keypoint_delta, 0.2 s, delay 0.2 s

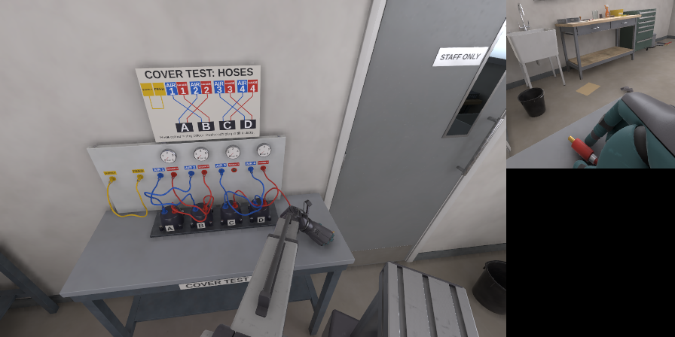R 337 832 665, 49 74 47, 69 0 -72, 6, tips 16 30 122, 16 66 122, 7 37 87, -8 32 79, -18 32 71. Base. Head -64 35. Camera 1696, 0 58 82, 100 0 0

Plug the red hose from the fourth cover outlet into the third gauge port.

R500502499506498498497498507t499507500i500496499m500500500r500500500l500500501
